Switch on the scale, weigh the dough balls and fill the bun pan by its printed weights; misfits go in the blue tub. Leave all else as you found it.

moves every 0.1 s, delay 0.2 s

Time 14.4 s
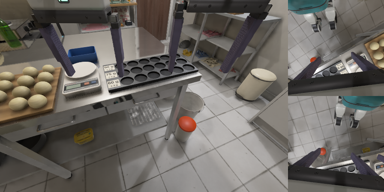C546 R534542316500600500400500503128e594488273 L466546317500600500400500503128e403491278 E502545

hold
R500497500 L500497500
R500491500e500491500 L500491500e500491500
R500483500e500482500 L500483500e500482500
R500477500e500478500 L500477500e500478500
R500474500e499478500 L500474500e501478500
R500477500e499479500 L500477500e501479500
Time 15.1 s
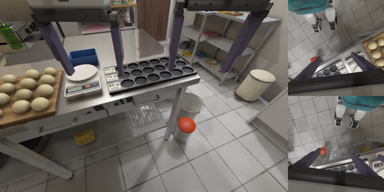C546 R534542316500600500400500503128e594488273 L466546317500600500400500503128e403491278 E502545

R500480500e500480500 L500480500e500480500
R500481500e500480500 L500481500e500480500
R500485500e501481500 L500485500e499481500
R500492500e502487500 L500492500e499487501
hold
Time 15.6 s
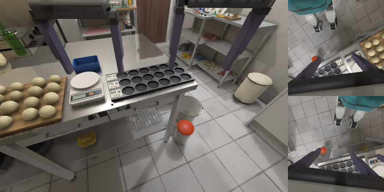C546 R534541316500600500400500503128e593487273 L466545317500600500400500503128e403491278 E502545

hold
L500500500
hold
hold
B502500505
B506500516
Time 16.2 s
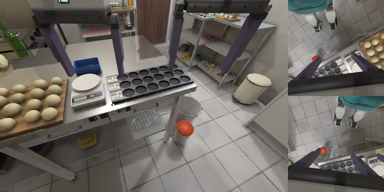C546 R534542316500600500400500503128e594488273 L466547317500600500400500503128e403491278 E502545

B512500531
B518501544
R498501501 B522501555
L498500500 B525501563
B527502569
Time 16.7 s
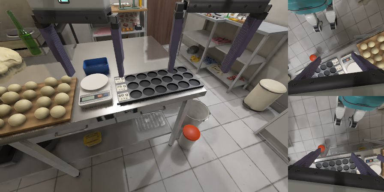C546 R534542316500600500400500503128e594488273 L466546317500600500400500503128e402491279 E502545

B528502571
B528502569
L500500500 B526502565
B523501558
B518501548
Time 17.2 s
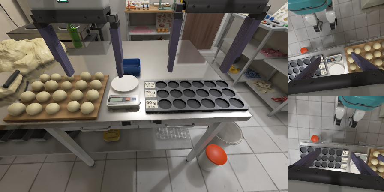C546 R533542316500600500400500503128e592488277 L465546317500600500400500503128e400491277 E502545

B513501535
R501499499 L501500499 B508500521
B505500508
L502499500 B511500501
R501500500 B525500499
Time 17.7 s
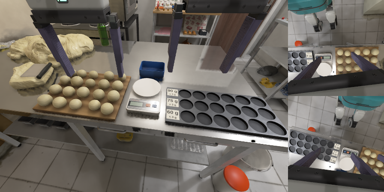C546 R533542316500600500400500503128e594488273 L466547317501600500400501503128e402491278 E502545

B540500499
B549500499
B549500499
B542500499
B529500499
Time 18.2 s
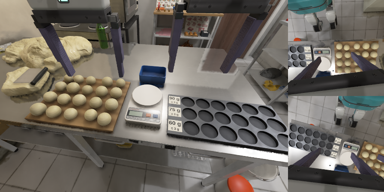C546 R534542316500600500400500503128e594488273 L466546317500600500400500503128e402491278 E502545

B512500500
hold
L500499497
hold
hold
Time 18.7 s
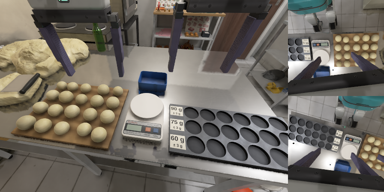C546 R534542316500600500400500503128e594488273 L466546317500600500400500503128e403491278 E502545

hold
hold
hold
R500500500
hold
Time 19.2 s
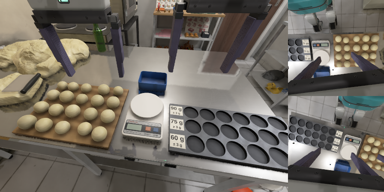C546 R534542316500600500400500503128e594488273 L466546317500600500400500503128e403491278 E502545

E499501
E493513
E482532
E475544
E479538
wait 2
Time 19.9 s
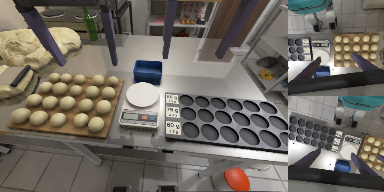C550 R530541319500600500400500498128e592486278 L462545316500600500400500498128e400490275 E499550

hold
hold
hold
hold
R496506498500501500460 L499506503500497500460
R491512496500501500460 L498514507500494500460
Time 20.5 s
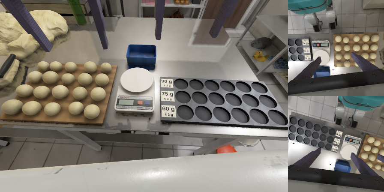C556 R525539322500600500400500493128e589484285 L457543316500600500400500493128e398488271 E496556

R486518494500501500460 L498522511500490500460
R482524492500502500500 L497528514500487500460
R478530490500503500460 L497533516500486500463
R474534488500503500460e484502509 L496535518500484500500e501510508
R472536487500503500460e481502509 L496536518501483500500e502509509
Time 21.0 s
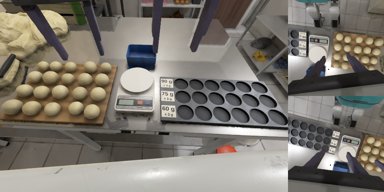C556 R517548319500600500400500496079e586486287 L456554321500600500403500475088e398491274 E496556

R472537487500504501460e480505511 L496537518501483500500e502512510
R473538488500504501469e479507512 L496537518500484500500e504513510
R474538488500503501500e477508511 L496536518500485500500
R477538489500502501500 L497532515501487500500
R481536491500502500500 L497527512501489500500
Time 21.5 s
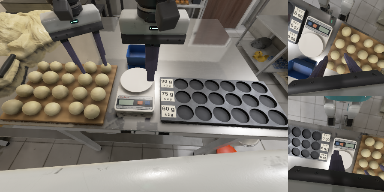C556 R502569311501600500400501503000e575488293 L453575331500600499416499446068e400498280 E496556

R487532494500502500500 L499520508501492499500
R492527497500501501500 L499514505501496500500
R497521498
R500515499 L501501500500499500500
R500507500 L500500500
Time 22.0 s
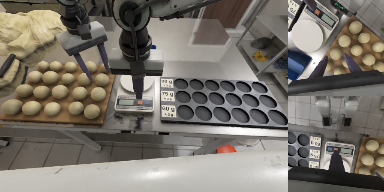C556 R495587308501600500400501506000e565494299 L452587336500600500425500434068e401503284 E496556

hold
R500500500 L500500500
R500500500
R500501500 L500501500500501500497
R500506500e497499500 L500509500
R499511500 L500519500
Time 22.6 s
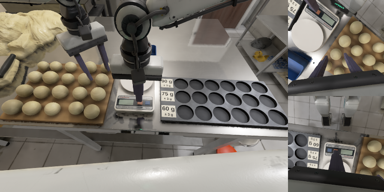C556 R494590308500600500400500505000e564496300 L452587336500600500426500433068e401504284 E496556

R499511500 L500522500
R500510500 L500521500500499500497
R500509499 L500516499
R500507500 L500511500
R500504500 L500506500
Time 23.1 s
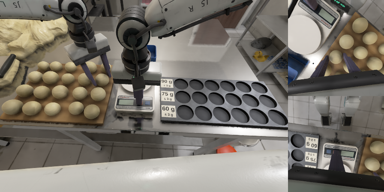C556 R494595308500600500400500505000e563497301 L452596336500600500426499433062e401508286 E496556

R500501500
R500494500
R500485500
R500478500
R500477500
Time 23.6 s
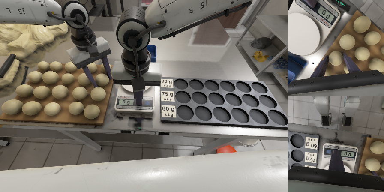C556 R494595307500600500400500505000e563498301 L452599336500600500426499433062e401509286 E496556

R500486500
hold
R500500500
hold
L500500500500500500497
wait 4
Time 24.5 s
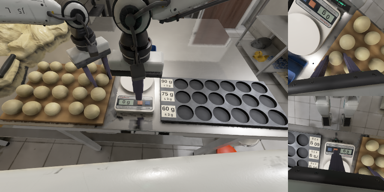C556 R494587308500600500400500505000e565495299 L452599336500600500426500433062e401509286 E496556

L500500500500500500497
hold
L500500500500500500497
hold
hold
R501500500 L500499500500500500497
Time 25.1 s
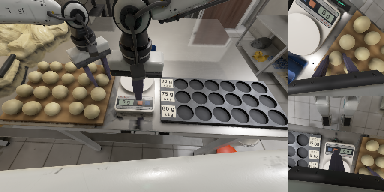C556 R494587308500600500400500505000e565495299 L452599336500600500426500433056e401509286 E496556

R506498503500502500500 L500497500
R512497506500505500500 L500493500
R519495508500507500500e516495495 L502484500500501500497
R525493510500508500500e522494493 L506477500
R532492513500511500500e529496491 L517474500500503500500
R537491515500512500500e532497490 L529476500500506500500e520487505
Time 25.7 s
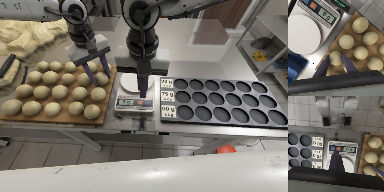C556 R499586310500600500401500512000e569493298 L452595336500600500425500434052e401508285 E496556

R538491516500512500500e531498489 L541484499500508500497e528490510
R535491514500512499500 L547493499500509500500e533496513
R530493512500510499500 L546499499500509500500e534501513
R524494510500508499500 L543501500500509499500e532503511
R518495507500506499500 L538504500500508499500
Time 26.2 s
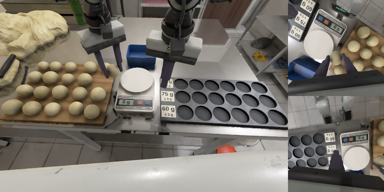C556 R518581318500600500406500534000e586492292 L470585336500600500418500443050e413503290 E496556

R512497505500504500500 L530507499500506500497
R506499503500502500500 L521510499501504500500
L514512500501502499500
R500500500 L507511500500501499500
L502508500
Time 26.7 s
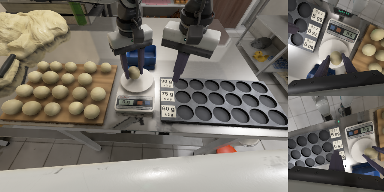C556 R527579321500600500410500543000e593492289 L488587336499600499411499454049e428505295 E496556

L500504500
hold
L499500500500500500497
hold
L500500500
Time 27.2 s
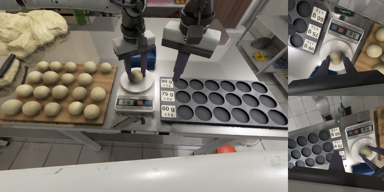C556 R527579322500600500410500543000e593492289 L491592336500600500411500455048e430507295 E496556

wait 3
R500500500500500500540 L500500500500500500520
R500500500500500500540
R500500500500500500540
R500500500500500500540
R500500500500500500540
R500500500500500500526
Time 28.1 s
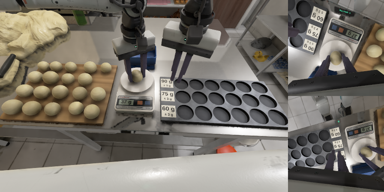C556 R527579322500600500410500543023e593492289 L491592336500600500411500455047e430508296 E496556

hold
hold
hold
hold
L500496500
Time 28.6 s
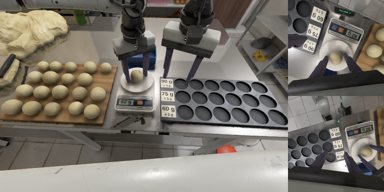C556 R527579322500600500410500543067e593492289 L491592336500600500411500455067e430508296 E496556

L500489500
R496500501 L498480499
R490499504 L496472498
R482499507 L485474493500499500500
R475499510 L469485485500497500500e469484487
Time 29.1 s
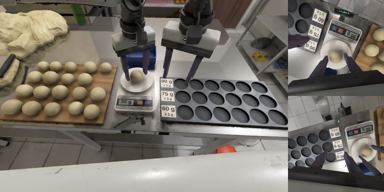C556 R527579322500600500410500543067e592492290 L490587336500600500411500455067e429505295 E496556

R467499513 L457496480500495500500
R461499515 L454503479500495500500
R458499517 L455506479499496500500
R459499517e459504510 L457505479499496501500
R464500514 L461506482499496501500
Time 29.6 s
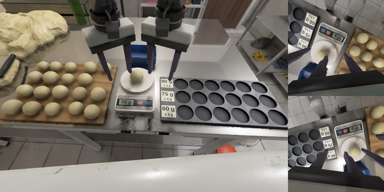C556 R514578327500600499410501543067e577493297 L476580329501600501413501450067e411499287 E496556

R470501512 L468508485499497500500e474502482
R477504510 L478510489500498500500
R485505506 L487510493500499501500
R492504504 L493508497499499501500
R497502502 L498504499
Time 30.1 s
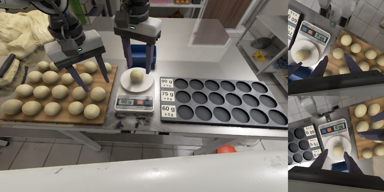C556 R493578335500600499410501543067e558497301 L454584318501600501417501444067e394500276 E496556

hold
hold
hold
R500509500500500500497 L500510500500500500497
R500518500 L500520500
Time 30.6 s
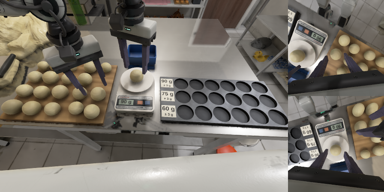C556 R490580336500600500410500543067e556498301 L452586317500600500417500444067e392501276 E496556

R500521500 L500523500
R500518499 L500521500500500500497
R500514499500500500497 L500516500
R500509500 L500511500
R500505500 L500505500
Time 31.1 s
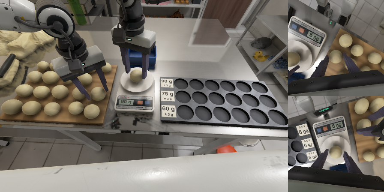C556 R491587336500600500410500543064e555502303 L452594317500600500417500444061e393505278 E496556

hold
L500500500
hold
R500500500500500500497 L500500500500500500497
hold
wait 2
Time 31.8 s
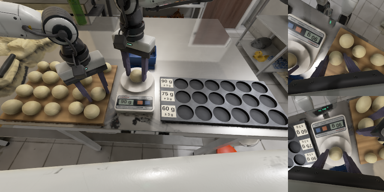C556 R491590336500600500410500543061e555503303 L452598317500600500417500444061e393506279 E496556

R500500500500500500497 L500500500500500500497
hold
R500500500500500500497 L500500500500500500497
hold
R500499500
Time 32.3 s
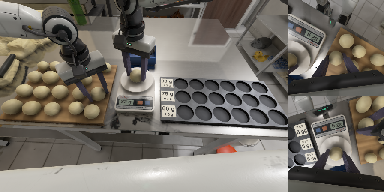C556 R491590336500600500410500543056e555503303 L452598317500600500417500444056e393506279 E496556

R500497500500500500497 L500497500500500500497
R501494500 L500492500
R508491500e507491497 L502484501
R518491500500500500497 L506477503500500500497
R530493499 L519475509
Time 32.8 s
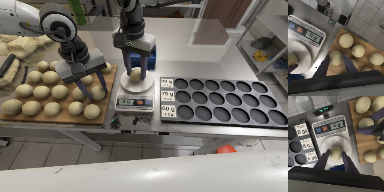C556 R491589336500600500410500543053e556503303 L452596317500600499417500444053e393506279 E496556

R540496499 L531480515e528488514
R546498499 L540489519
R548499498500500500497 L544497521501500500497
R549499499e540496487 L543502521
R549500499e538497485 L540503519
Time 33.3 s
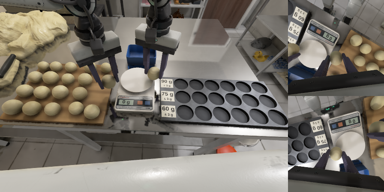C556 R511587335500600500410500543051e572499300 L467587325500600499417499444051e404501284 E496556

R546503498 L536503517
R540508498 L530504515
R530514499500501499497 L523506511500500499497
R520520500 L517507508
R510521500e510518503 L509508505
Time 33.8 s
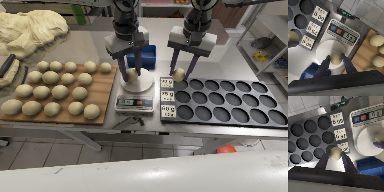C556 R536589335499600500410499543049e593499293 L487588334500600500417499444049e425505294 E496556

R503519500 L503507502
R500514500
R500509500 L499501500
R500504500
L500500500
